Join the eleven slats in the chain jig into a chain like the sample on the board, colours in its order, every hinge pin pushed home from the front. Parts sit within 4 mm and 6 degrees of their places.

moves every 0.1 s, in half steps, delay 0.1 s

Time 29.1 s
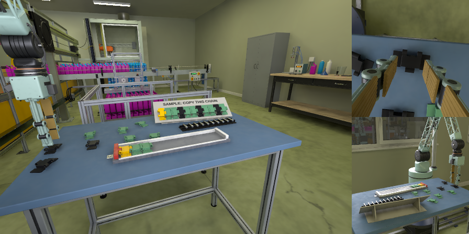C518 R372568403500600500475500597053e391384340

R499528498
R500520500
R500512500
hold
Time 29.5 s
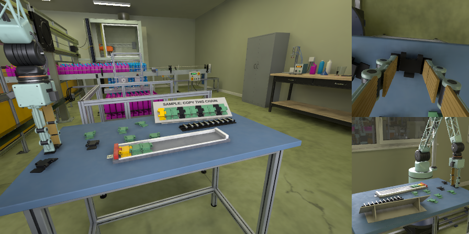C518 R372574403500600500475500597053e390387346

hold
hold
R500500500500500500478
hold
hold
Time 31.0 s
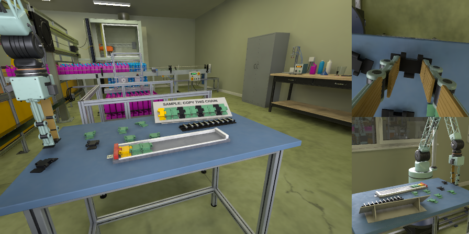C518 R374564402500600500475500597041e393383338

R584486498
R611502495498498501500
R625502493
R634498494500498496500
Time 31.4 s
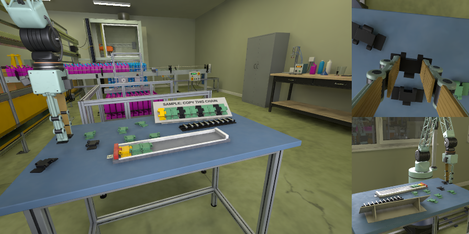C518 R391562402498600500473500596041e401381336

R636500493
R635500491
R636502493500498494500
R636500493
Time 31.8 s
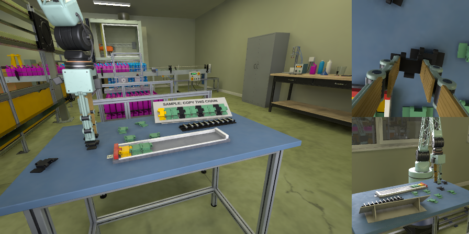C518 R418562400497600500473499596041e415380334

R636502493499498492500
R635502491499498492500
R636502493499498492500
R636502493499498492500
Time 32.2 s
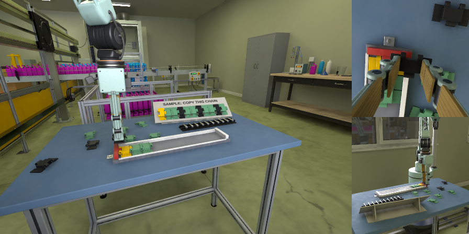C518 R446562399496600501471498596041e429381334

R634504494499498492500
R621510493499498492500
R602516494
R568516496
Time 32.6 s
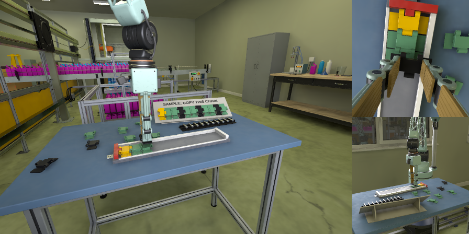C518 R472563398497600501469499595041e442383334

R537510500
R513504501
hold
hold
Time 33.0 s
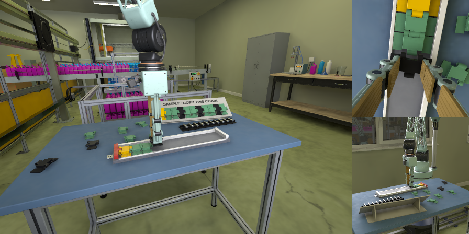C518 R479565397500600500469500595041e447385336

hold
R498512501
R498522501
R498526501
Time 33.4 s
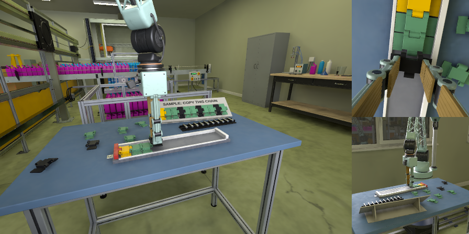C518 R479567397500600500469500595041e447385337

R497520499
R497514499
R497508499
hold
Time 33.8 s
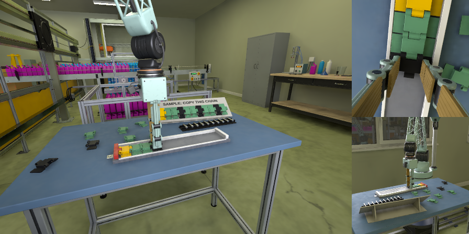C518 R478571397500600500469500595041e448387340

hold
hold
R500500500500500500514
R500500500500500500511
hold
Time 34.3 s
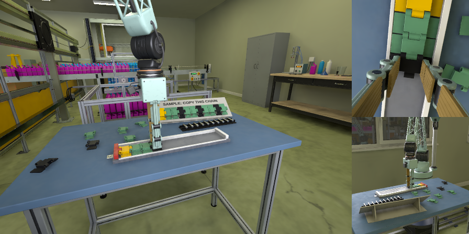C518 R478571397500600500469500595042e448387340

hold
hold
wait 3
R500484500
R498470501
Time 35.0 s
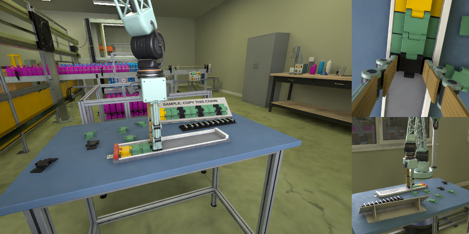C518 R478571397500600500469500595053e448387340

R493458505
R484462513500498500500
R459474530498496501500
R432492550498496501500
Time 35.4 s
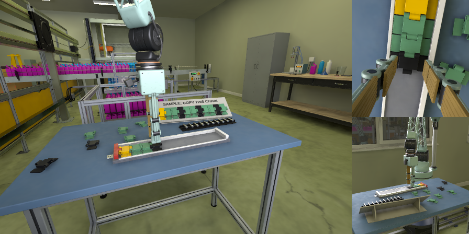C518 R476564398501600501469500595053e445384335

R408504569498494501500
R396506574501494502500
R398514573502494504500
R413520562502494504500
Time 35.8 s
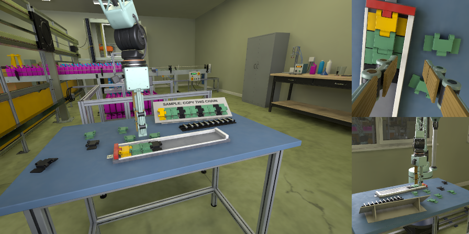C518 R457563412501600499465501594053e433386345

R443518541
R470514521
R489506509
hold
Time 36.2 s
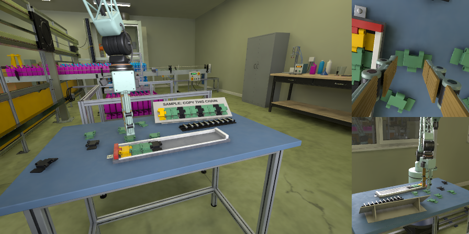C518 R447566420502600498463502593053e430389350

hold
R502500499503498501500
hold
hold
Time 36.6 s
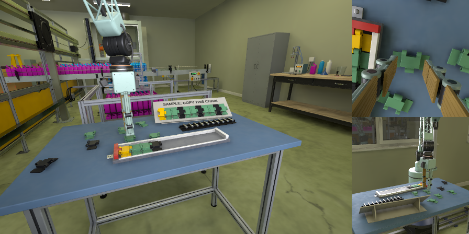C518 R446566420500600500463500593053e430389350

R500514500
R502528499
R503536501
R500530500
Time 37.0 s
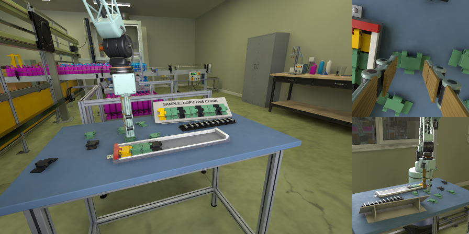C518 R446569420500600500462500593053e431390351

R499518498
R500510500
R500504500
hold
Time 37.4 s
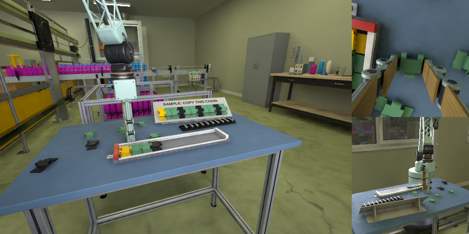C518 R447574420500600500462500593052e432392355

hold
hold
R500500500500500500478
hold
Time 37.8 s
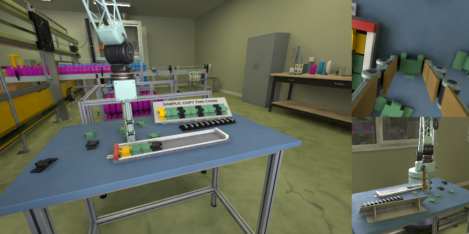C518 R447574420500600500462500593053e432392355

hold
hold
hold
hold
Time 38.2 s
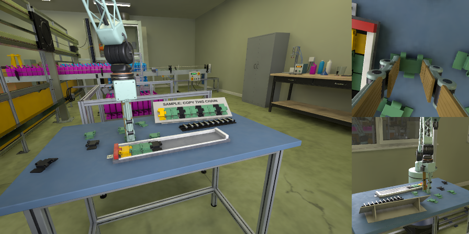C518 R447574420500600500462500593041e432392355

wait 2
R500482500
R502464499
R506444498
R517444493
R539460479498502501500
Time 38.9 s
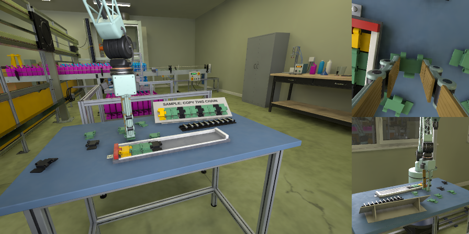C518 R447567420500600501462499593041e431389350

R567484468498504501500
R589500458498504501500
R602502453499504498500
R606502449498506496500
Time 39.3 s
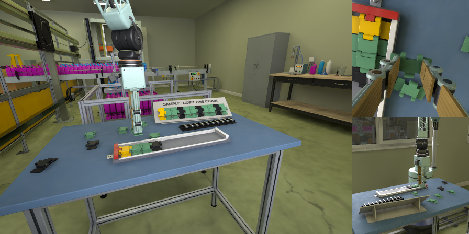C518 R462562413498600501464499593041e440386342

R606504447498506496500
R597510453498506496500
R583514461
R555514475498502494500
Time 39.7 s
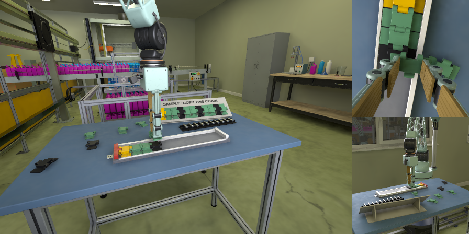C518 R480563404497600501468498595041e448386338

R529510486
R508504494498502494500
R502502499
hold
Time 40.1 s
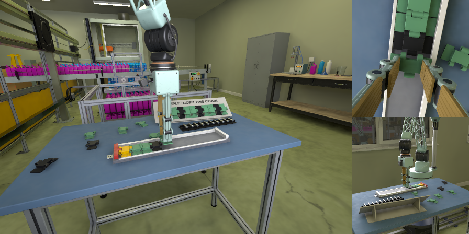C518 R488565400499600501469499595041e452387338

hold
R500512500
R500522500
R498526501
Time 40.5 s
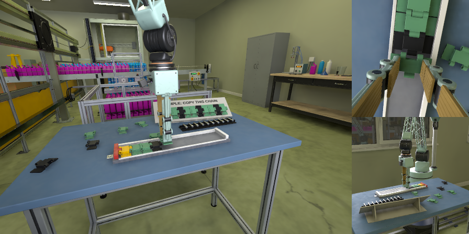C518 R488567400500600500469500595041e453388340

R497520499
R497512499
R497508499
hold
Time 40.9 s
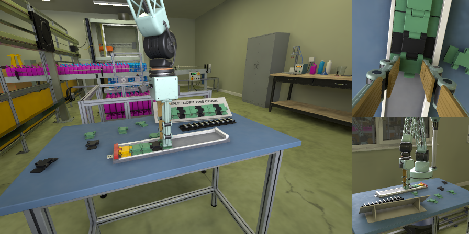C518 R487570400500600500469500595041e454389341

hold
hold
R500500500500500500515
R500500500500500500511
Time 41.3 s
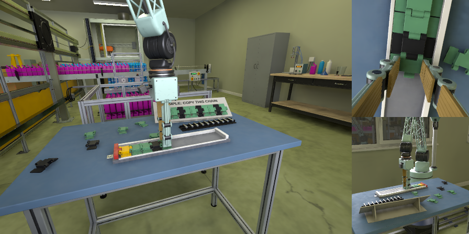C518 R487571400500600500469500595041e454389342

hold
hold
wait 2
R500484500
R500468500
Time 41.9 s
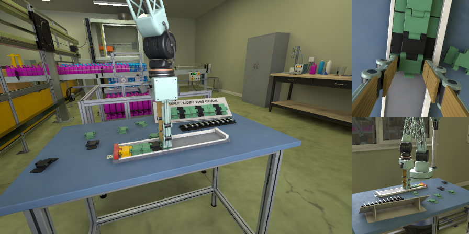C518 R487571400500600500469500595053e454389342

R495458504
R486462512
R463476531
R440490549498502501500
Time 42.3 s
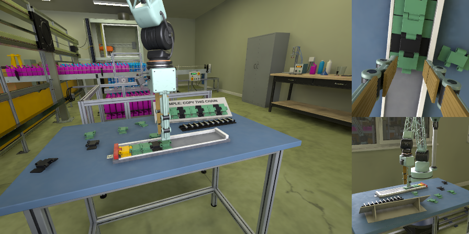C518 R485563402500600501469499595052e450386337

R420502568
R411502577500502500500
R406502581501504502500
R403500580
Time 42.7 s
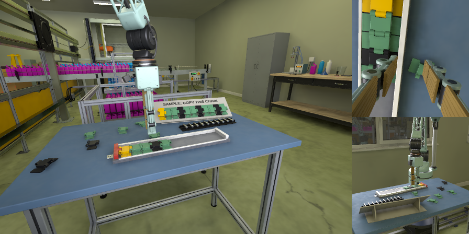C518 R469562416501600499471501596052e442387344

R402500582
R401500580503502503500
R404504581503504503500
R405506579
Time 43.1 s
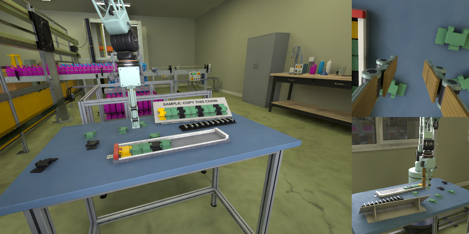C518 R449562432502600499473502596052e432391353

R414516573504502505500
R428520561504502505500
R452518542
R475512523
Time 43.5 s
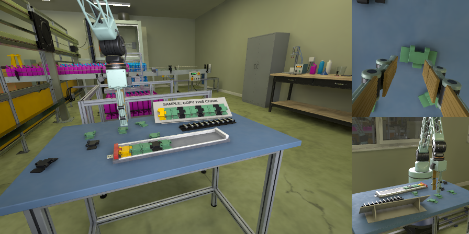C518 R432565446502600499475502597052e423396363

R490506508
hold
hold
hold
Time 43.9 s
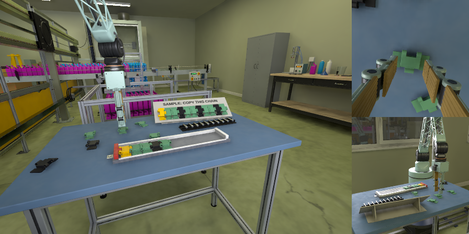C518 R430566448501600500475500597052e422398366

R502514499
R502528499
R501536502
R500528500
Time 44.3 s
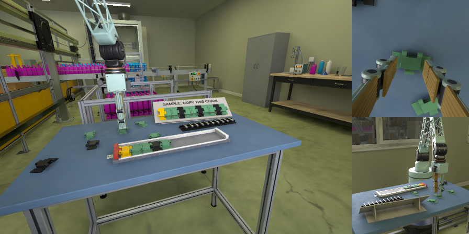C518 R431570448500600500475500597052e422399367

R500518500
R500512500
hold
hold
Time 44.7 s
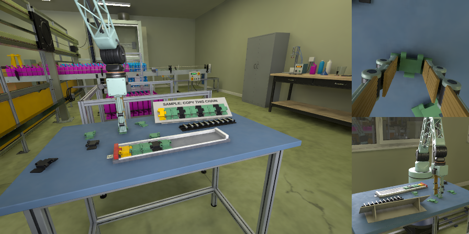C518 R431574448500600500475500597053e423401370

hold
R500500500500502500478
hold
hold
hold
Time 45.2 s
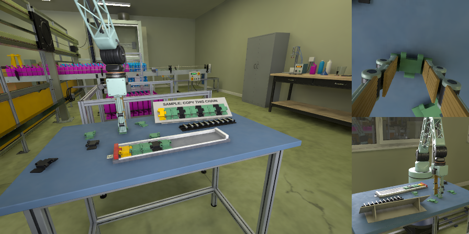C518 R431574448500600500476500597050e423401370

hold
hold
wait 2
R500482500
R501462497
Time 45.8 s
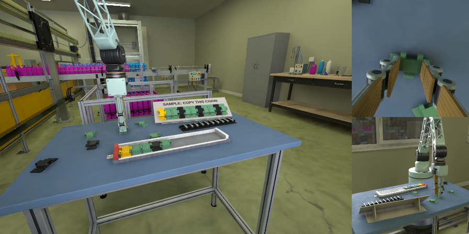C518 R431574448500600500476500597041e423401370

R506444493
R517444489
R542462471498498501500
R568484456
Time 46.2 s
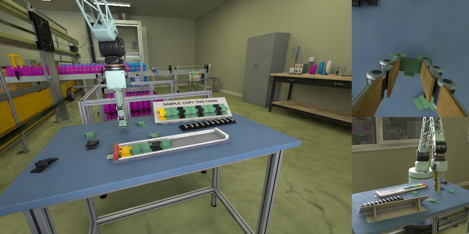C518 R433563446500600501475499597041e424395361

R594500439498496501500
R607500429
R612500425499498498500
R614498424497498497500
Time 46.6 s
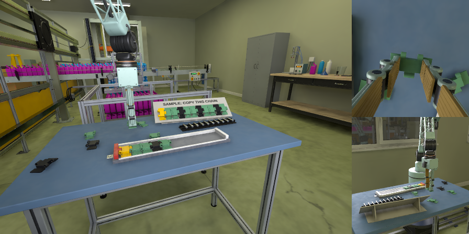C518 R452562433498600501473498596041e435391353

R614500424496496495500
R614500424496496495500
R614502424
R610504426498498494500
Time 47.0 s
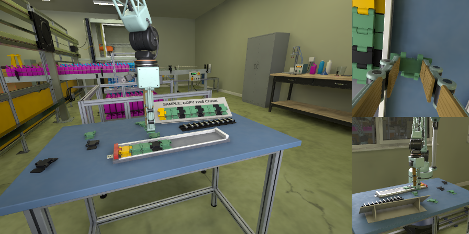C518 R475562418498600502471498596041e447389344

R600510432496498495500
R584514443496496495500
R556514463
R531510481
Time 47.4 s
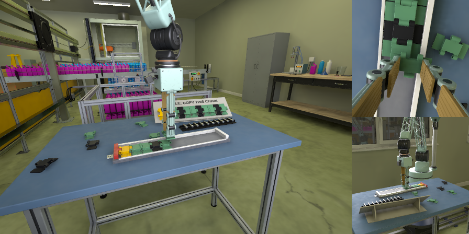C518 R493564406498600501469498595041e455389340

R512506493
hold
hold
hold
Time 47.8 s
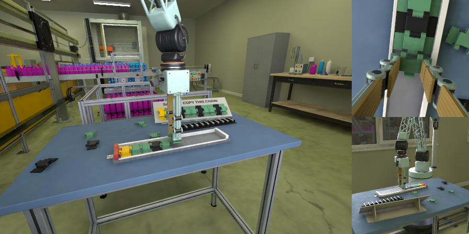C518 R497565403500600500469500595041e457389340

R500510500
R500522500
R499526503
R498520501
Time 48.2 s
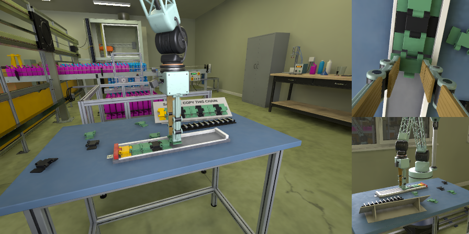C518 R497568403500600500469500595041e458390342

R497512499
R497508499
hold
hold
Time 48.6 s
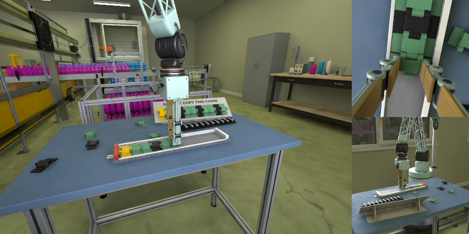C518 R496571403500600500469500595041e459392343

hold
R500500500500500500515
R500500500500500500511
hold
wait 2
